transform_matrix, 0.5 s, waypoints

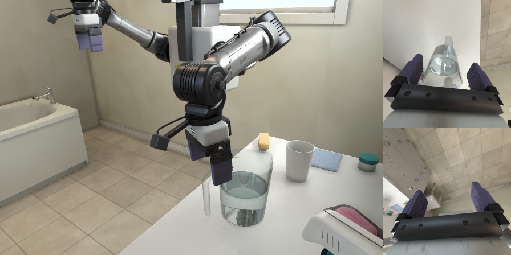R 517 -6 345, 0 0 -100, 0 -100 0, 94. L 550 611 162, -10 3 -99, -30 -95 0, 94. Camera 892 967 461, -59 -70 -40, -76 65 -3
right matrix: 1.000 0.000 0.000 0.517 0.000 -1.000 0.000 -0.006 0.000 0.000 -1.000 0.345; gripper: 0.094
left matrix: 0.949 -0.298 -0.099 0.550 -0.296 -0.954 0.034 0.611 -0.105 -0.003 -0.994 0.162; gripper: 0.094

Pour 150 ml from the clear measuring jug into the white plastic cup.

right matrix: 1.000 -0.016 0.000 0.517 -0.016 -1.000 0.000 -0.006 0.000 0.000 -1.000 0.346
left matrix: 0.949 -0.298 -0.099 0.543 -0.297 -0.955 0.028 0.614 -0.103 0.003 -0.995 0.120; gripper: 0.049
